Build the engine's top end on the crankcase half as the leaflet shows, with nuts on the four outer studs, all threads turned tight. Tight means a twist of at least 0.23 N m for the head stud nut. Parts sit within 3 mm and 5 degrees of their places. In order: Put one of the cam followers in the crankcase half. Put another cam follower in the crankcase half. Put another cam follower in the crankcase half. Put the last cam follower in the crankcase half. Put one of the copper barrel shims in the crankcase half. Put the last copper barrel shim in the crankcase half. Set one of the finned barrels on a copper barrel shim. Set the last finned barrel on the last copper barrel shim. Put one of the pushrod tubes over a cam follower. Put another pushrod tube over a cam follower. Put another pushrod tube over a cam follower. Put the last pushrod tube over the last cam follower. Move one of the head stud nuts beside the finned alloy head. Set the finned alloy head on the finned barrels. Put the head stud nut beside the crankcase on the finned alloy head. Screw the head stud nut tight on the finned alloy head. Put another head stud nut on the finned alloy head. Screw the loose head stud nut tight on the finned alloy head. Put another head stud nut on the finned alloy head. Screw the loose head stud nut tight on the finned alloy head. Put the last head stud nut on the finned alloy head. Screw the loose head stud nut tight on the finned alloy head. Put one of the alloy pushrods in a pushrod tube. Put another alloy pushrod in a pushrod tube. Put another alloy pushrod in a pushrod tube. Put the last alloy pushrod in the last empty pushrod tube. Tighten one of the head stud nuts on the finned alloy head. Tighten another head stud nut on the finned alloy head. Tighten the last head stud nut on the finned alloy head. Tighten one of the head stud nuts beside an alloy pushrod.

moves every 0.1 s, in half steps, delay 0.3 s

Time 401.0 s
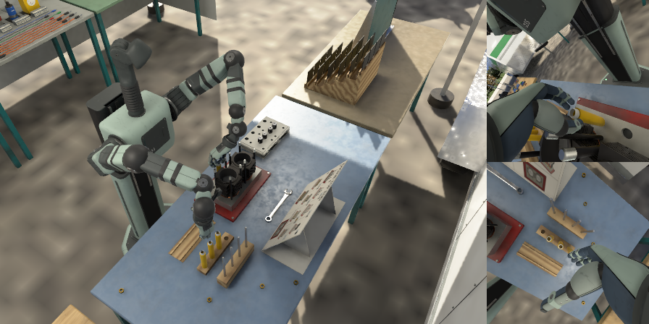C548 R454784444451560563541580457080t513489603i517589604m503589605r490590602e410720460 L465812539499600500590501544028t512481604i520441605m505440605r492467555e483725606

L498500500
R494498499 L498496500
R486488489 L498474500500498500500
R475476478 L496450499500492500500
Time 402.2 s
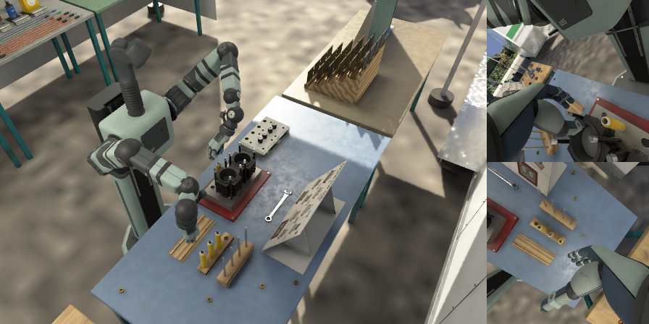C548 R441772431451560564542580457080t513489603i517589604m503589605r490590602e405714461 L465793528499600499574501568036t513485604i520436605m505436605r492467555e480720607

L492516403498468498500
L492518403498468500500e507512410
L494518404498468500500e501516409
L494518402498468498500e493514408
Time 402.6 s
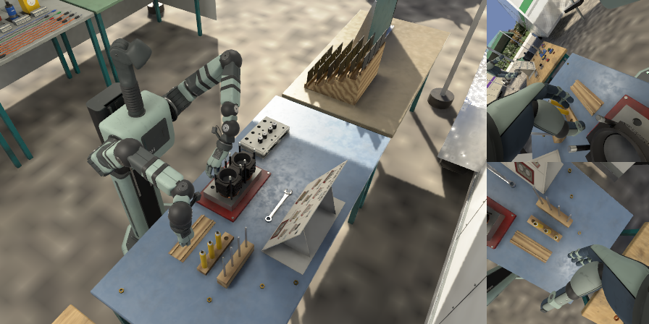C548 R440770428451560564541580457080t513489603i517589604m503589605r490590602e405713461 L463797506499600500555500583037t513486604i520436605m505436605r492467555e482719587

L494518404498470498500
L494518404500470498500
L494518404500468498500
L491518405498468500500
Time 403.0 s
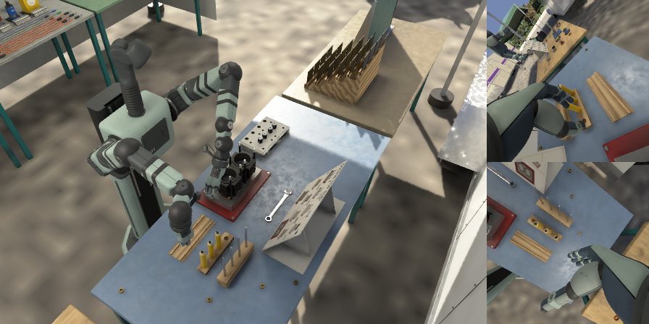C548 R440770428451560564541580457080t513489603i517589604m503589605r490590602e405713461 L462801484499600500534501594037t513486604i520436605m505436605r492467555e481721567

L493518406498468500500
L495518408498468498500
L493526418500468498500
L495536434500470498500
